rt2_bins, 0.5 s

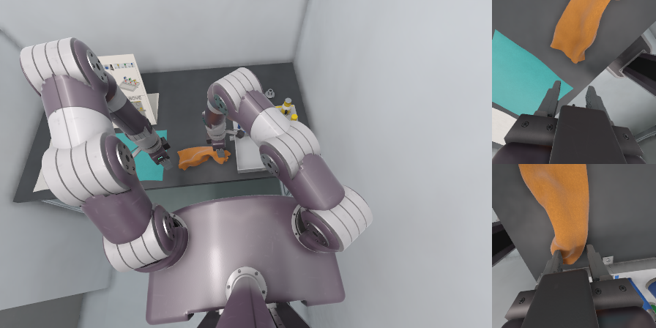R 441 60 41, -1 0 -100, 100 1 -1, 48. L 375 269 113, 1 -1 -100, -87 -49 0, 50. Base. Head -6 66. Camera 2 -4 854, 40 -4 -91, -10 -100 0

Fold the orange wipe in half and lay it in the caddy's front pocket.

0 132 128 112 127 129 128 143 128 128 128 128 128 128 118 128 128 128 128 128
